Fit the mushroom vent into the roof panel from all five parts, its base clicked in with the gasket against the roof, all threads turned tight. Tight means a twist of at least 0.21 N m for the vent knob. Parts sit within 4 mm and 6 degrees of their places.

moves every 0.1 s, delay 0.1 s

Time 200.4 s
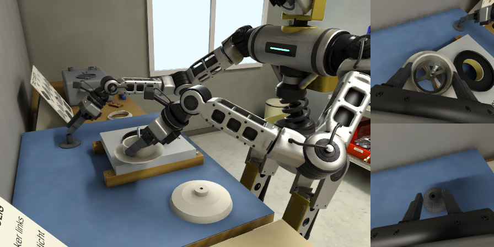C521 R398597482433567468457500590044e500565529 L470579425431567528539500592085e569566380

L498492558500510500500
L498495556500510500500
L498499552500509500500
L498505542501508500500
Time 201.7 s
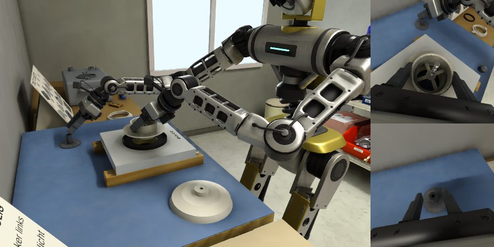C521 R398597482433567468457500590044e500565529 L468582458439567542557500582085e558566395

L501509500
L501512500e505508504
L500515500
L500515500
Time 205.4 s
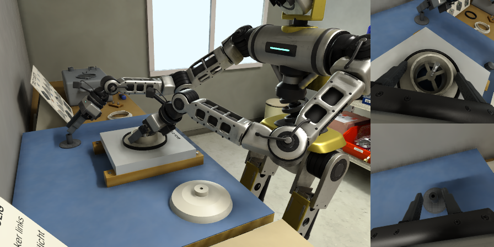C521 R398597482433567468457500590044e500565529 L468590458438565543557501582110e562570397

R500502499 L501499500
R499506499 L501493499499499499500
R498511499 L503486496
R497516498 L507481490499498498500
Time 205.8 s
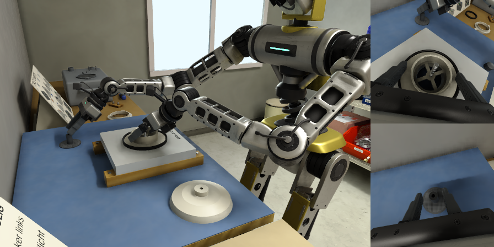C521 R397599481433567468457500590044e500565528 L469587458438566542557501582110e561569396

R497516498 L514481480499498498500
R498511499 L522485469499497498500
R499506499500500501473 L529492461499497498500
L533499457499497498500
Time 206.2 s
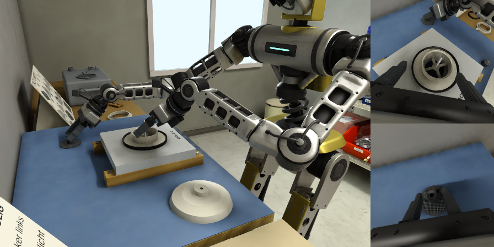C521 R396604481433567468457500590021e500566526 L480580443438569538553501585110e567568385

L534504455499496497460
L534506454499496497460
L534507454499496497468
L534508454499497497500
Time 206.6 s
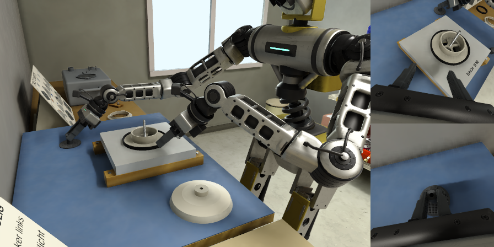C521 R396604481433567468457500590020e500566526 L493582426438571533548500588068e583569372

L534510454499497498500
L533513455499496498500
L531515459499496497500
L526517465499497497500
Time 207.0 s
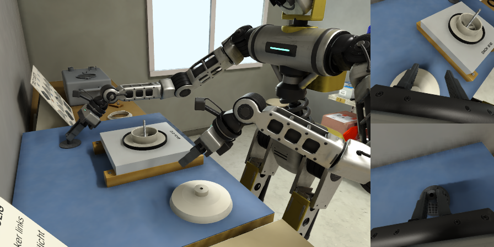C521 R396604481433567468457500590020e500566526 L507587407439574529543500590060e603566362

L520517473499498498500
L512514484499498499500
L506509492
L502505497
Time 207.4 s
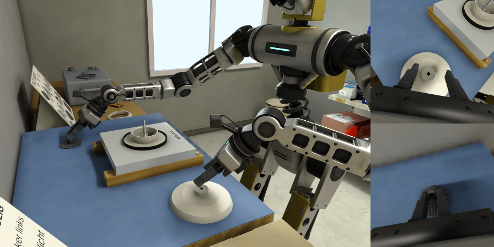C521 R396604481433567468457500590020e500566526 L513593399440575527541500591060e613564359

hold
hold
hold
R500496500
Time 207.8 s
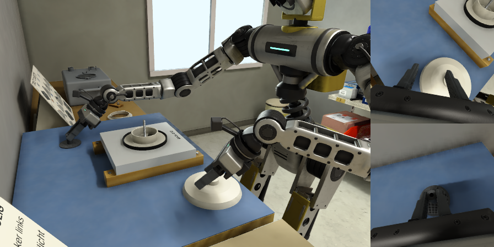C521 R396604481433567468457500590020e500566526 L513594399440575527541500591060e613564359

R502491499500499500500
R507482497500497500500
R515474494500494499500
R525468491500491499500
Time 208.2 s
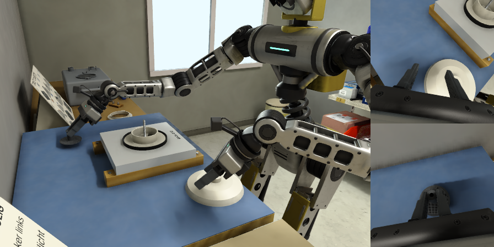C521 R399597479434567465453500588020e500566530 L513594399440575527541500591060e613564359

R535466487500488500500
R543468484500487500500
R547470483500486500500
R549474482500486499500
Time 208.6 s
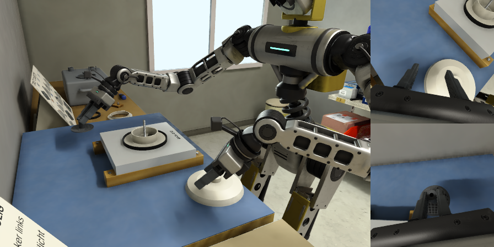C521 R417583473441567454438499578020e504566541 L513594399440575527541500591060e613564359

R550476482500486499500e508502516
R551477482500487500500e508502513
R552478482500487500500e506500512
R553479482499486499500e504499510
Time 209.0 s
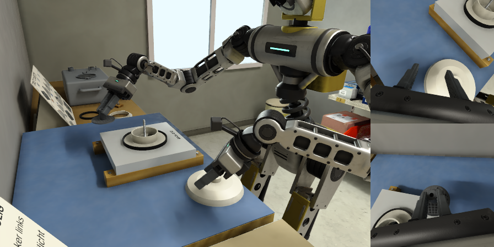C521 R439573466451567444424499565020e507567547 L513593399440575527541500591060e613564359

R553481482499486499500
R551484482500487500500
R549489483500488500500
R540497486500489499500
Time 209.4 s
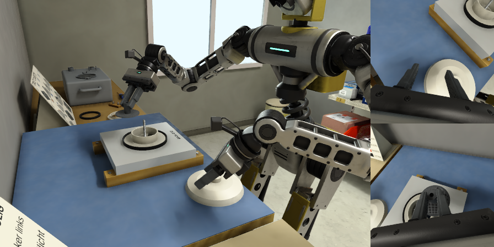C521 R461566458463567435413499549020e508567549 L513593399440575527541500591060e613564359

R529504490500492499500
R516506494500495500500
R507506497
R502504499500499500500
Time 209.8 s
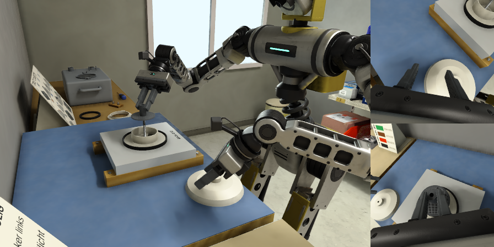C521 R469568456469567433409500542020e510568550 L513593399440575527541500591060e613564359

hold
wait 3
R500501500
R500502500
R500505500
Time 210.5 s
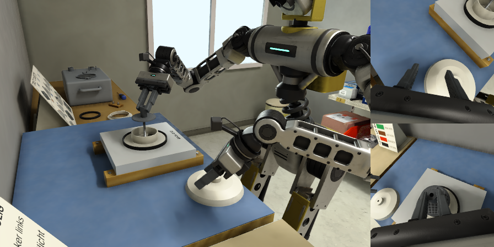C521 R469569456469567433409500542020e510568550 L513594399440575527541500591060e613564359

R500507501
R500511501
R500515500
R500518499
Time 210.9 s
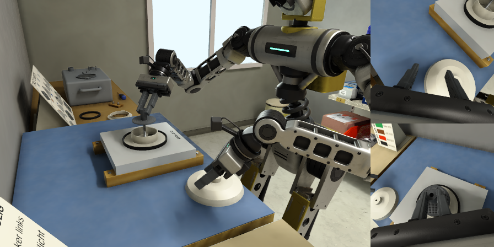C521 R469572456469567433409500542020e512570551 L513594399440575527541500591060e613564359

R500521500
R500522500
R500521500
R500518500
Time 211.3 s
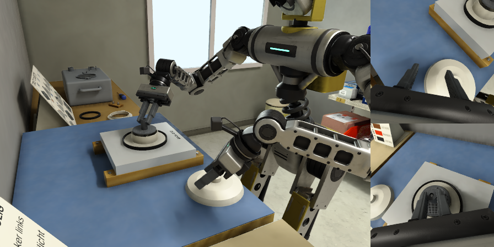C521 R469582456469567433409500542020e516572553 L513594399440575527541500591060e613564359

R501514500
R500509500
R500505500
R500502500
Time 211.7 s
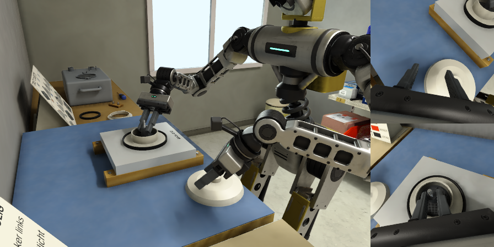C521 R469587456469567433409500542020e518573553 L513594399440575527541500591060e613564359

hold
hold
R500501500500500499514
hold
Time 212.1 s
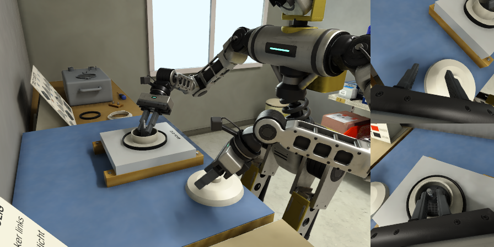C521 R469587456469567432409500542026e518573553 L513594399440575527541500591060e613564359

hold
hold
R500497500 L502500503
R500492500 L506499508
R501486503502497501500 L511500516
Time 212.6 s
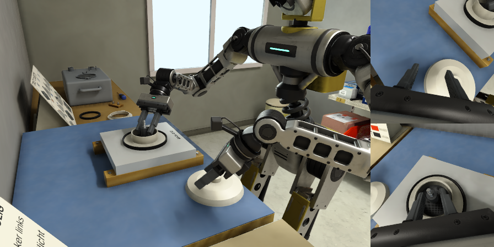C521 R469586456469567432409501542034e518573553 L514593400440575527541500591060e613564359

R502482508504494502500 L516501524
R503484513505491502500 L517505527501501501500
R505491519507487502500e496484514 L515510526
R506498524509485503500 L510515519
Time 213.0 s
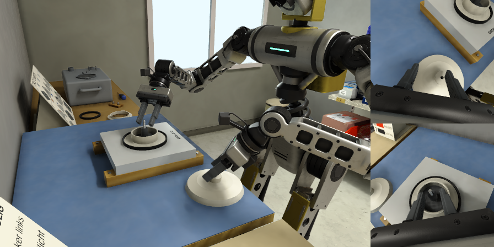C521 R470580460474570434405496532034e514567557 L520595410439575528541500591060e617567362

R507503526510484503500 L503517511
R507505527510483503500 L499515505
R506507527510483503500 L499510502
R506508527510484504500 L500504500500500500470
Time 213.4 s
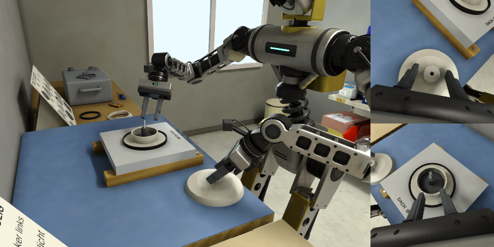C521 R473581471486579440401488507034e515558565 L521601414439574528542500591060e617570364

R506508527510484504500 L500501500
R506508527510483503500
R506508527510483503500
R506508527510484503500
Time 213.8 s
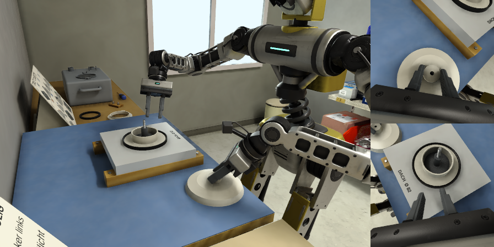C521 R476584483496586450403484480034e516551571 L521602414439574528541500591035e618570364

R505509528511484503500
R505509528510483504518
R505509527510483504500
R506509527510484503500
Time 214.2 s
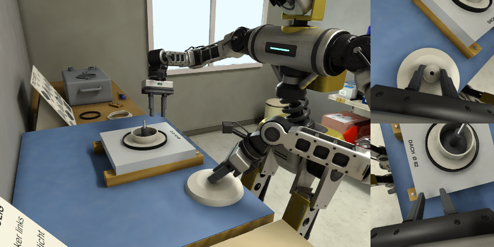C521 R478588495501593463412483455050e517544575 L521602414439574528541500591035e617570364

R505510527510484503500
R505510527510484503500
R504511526510483504500
R504512526510483504500
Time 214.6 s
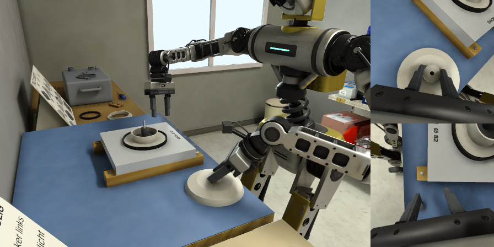C521 R481593508504598480429488430052e518536579 L521602414439574528541500591035e617570364

R504513525510484503500
R503514523510485503500
R503516519510485503500
R502514514508488503500
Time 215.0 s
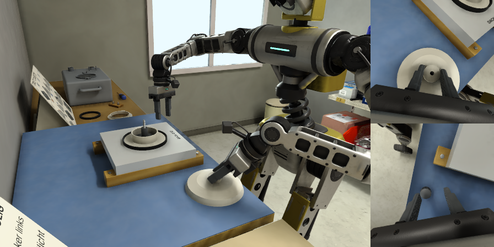C521 R482598517502600493446496416052e519533580 L521602414439574528541500591035e617570364

R501511508505492502500
R500506504503495501500
hold
R500500501500500500500
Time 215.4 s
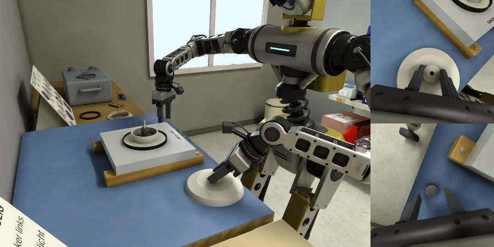C521 R482602520500600500456500410052e519534580 L521602414439574528541500591035e617570364

hold
R500500500
L500498500
L500495500
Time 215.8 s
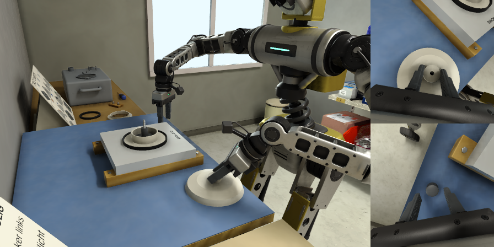C521 R482602520500600500455500410052e519534580 L521602414439574528541500591035e617570364

L498485501500501500500
L497473502
L493463507500502500500
L487456511500503500500
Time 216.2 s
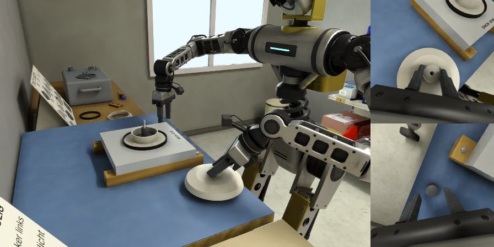C521 R482602520500600500455500410052e519534580 L520591415440575529543500590035e612569363

L480454517500503500500
L474458523500503500500
L468465527500503500500
L463471530500503501500
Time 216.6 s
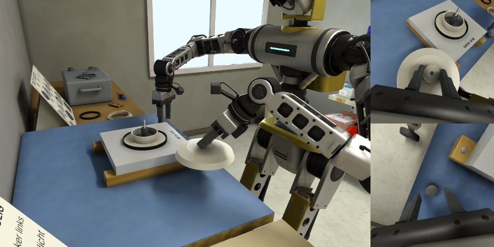C521 R482602520500600500455500410052e519534580 L511575423441575531547500588035e590567366

L461476533501503501500
L460481534501504500500
L459484535500504500500
L458487535500503501500
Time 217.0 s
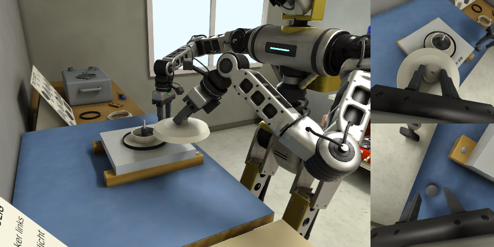C521 R482602520500600500455500410052e519534580 L494566437443575535551499586035e567561377

L458491535500503501500
L458496535500503501500
L462502531500502501500
L470511524500502501500
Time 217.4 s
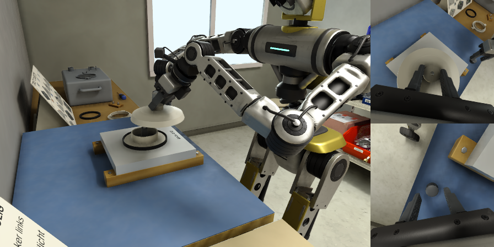C521 R482602520500600500455500410052e519534580 L476562452445575537555500583035e553554391

L480517515
L489520507
L496518502
L499513500
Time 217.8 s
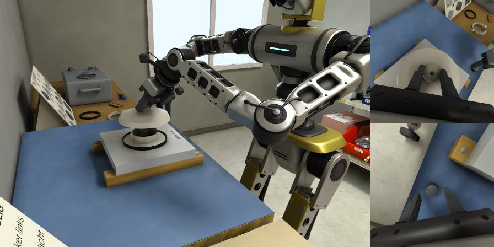C521 R482602520500600500455500410052e519534580 L469569458445574537556500583035e552556396

L500507499
hold
L500501499500501500500
hold
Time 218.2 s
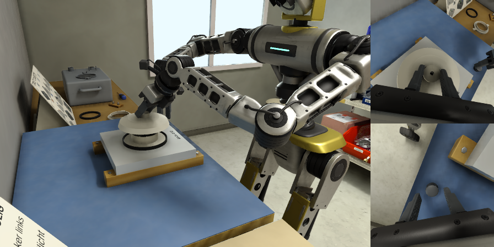C521 R482602520500600500455500410052e519534580 L468572458445574538557500582035e552557396

hold
hold
L501501500
L501503500
L501507500e503507503
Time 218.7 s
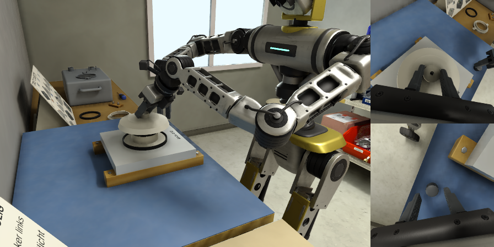C521 R482602520500600500455500410052e519534580 L469573458445574538557500582035e552557396

L501511500e504509503
L500515500
L500516500
L500512500
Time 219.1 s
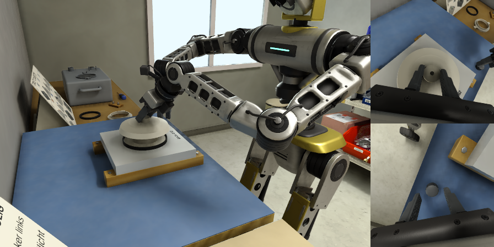C521 R482602520500600500455500411052e519534580 L469578458445574538557500582035e554561397

L500507500
L500504500
hold
hold
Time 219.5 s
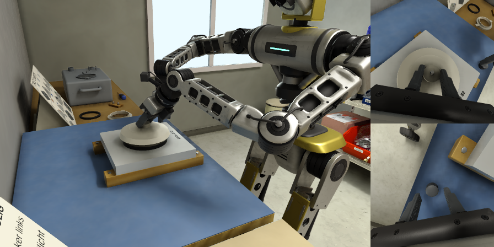C521 R482602520500600500455500410052e519534580 L469581458445574538557500582035e555561397

L500500500500500500519
hold
hold
hold
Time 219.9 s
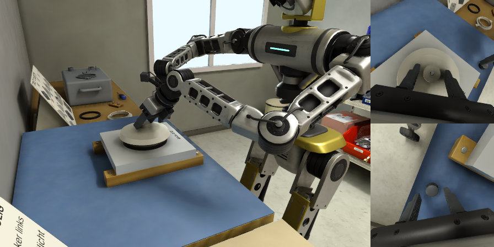C521 R482602520500600500455500410052e519534580 L469581458445574538557500582054e555561397

R500501500 L501499500
R500504500 L501495499
R500509500 L503489496
R500513500 L511481489500499499500
R501515500 L520476481
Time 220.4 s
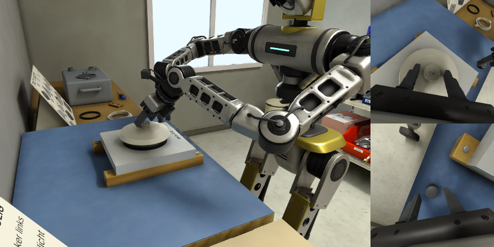C521 R482606520501600500455500411052e519536580 L471576456445575538557500582054e555560394

R501512500 L530478472500499500500
R500507500500500501475 L537484466500498500500
L540490463500498500500
R500501500500500500500 L540493462
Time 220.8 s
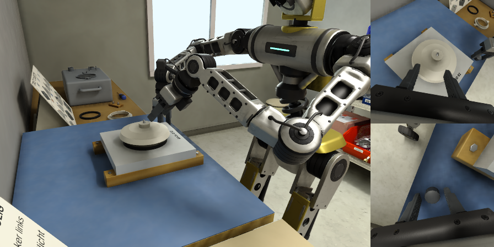C521 R482609520500600500455500410052e520538579 L486568442444574536554500584054e565561380

R500500500 L538497464500499499500
L534500468500499499500
L524503478
L515504487500499500500
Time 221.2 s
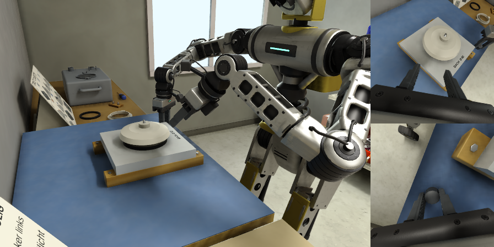C521 R482609520500600500455500410030e520538579 L500568429443574535553500585054e578563369

L506503495
hold
L500500500
L500500500
hold
R500497499
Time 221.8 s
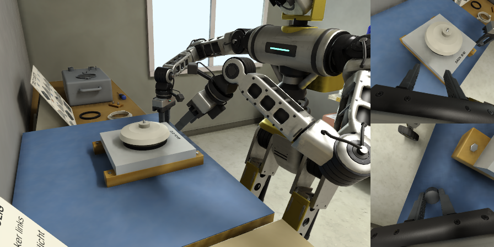C521 R482609520500600500455500410030e520538579 L501569428443574535553500585054e581563368

R500493499500499500500
R499487497500496500500
R499482494500492500500
R498477489500487500500
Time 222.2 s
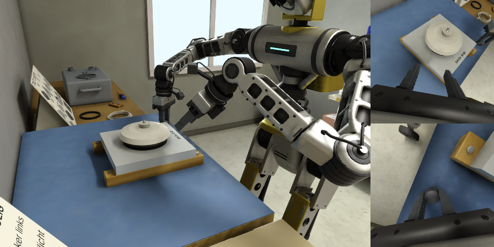C521 R482605519500600500459500409030e519537579 L501569428443574535553500585054e581563368

R497474483500484500500
R496475478500482500500
R495477475500481500500
R494479473500480500500
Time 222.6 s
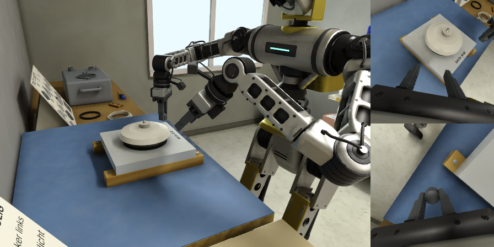C521 R481595511500600500482500402030e515545573 L501569428443574535553500585054e581563368

R494480471500480500500
R494481470500481500500e477508472
R494482470500481500500e475496473
R494483469500481500500e476491474
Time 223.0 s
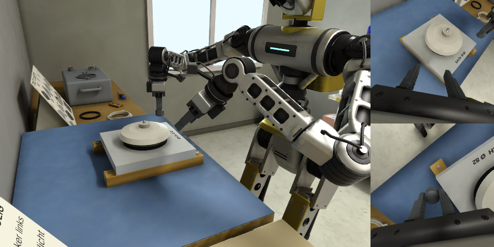C521 R478586499500600500512500401030e505549561 L501569428443574535553500585054e581563368

R494484469500481500500e477490473 Le500503502
R493484469500481500500e479489474
R493485469500480500500e480485473
R494485468499480500500e482483474
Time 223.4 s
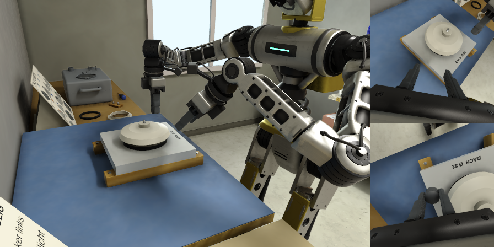C521 R475579485500600500540500408030e495544549 L501569428443574535553500585054e581564369

R494485468499481500500e483481473
R493486468500481500500e485481473
R493488468500481500500e487480473
R494492468500481500500e489479473
